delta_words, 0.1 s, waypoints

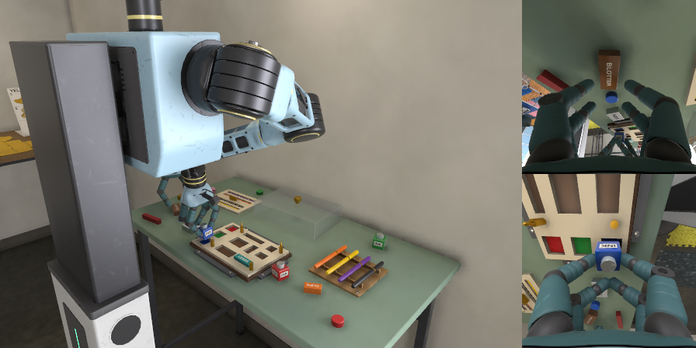R -172 500 930, 2 99 11, -70 9 -71, 26, tips 19 -22 130, 19 20 130, -19 6 126, -19 -5 126. L -278 511 1116, 13 94 -32, 93 0 37, 39, tips 18 28 131, 19 -27 131, -19 -27 131, -19 27 131. Base. Camera 557, 0 35 94, 100 0 0

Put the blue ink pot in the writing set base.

R left 1 down 3 near 3 tipaway 0 close 15t500520493i500469485m500484491r500515491 L down 1 tipaway 0 open 1i500499500m500500500r500500500 B500500500
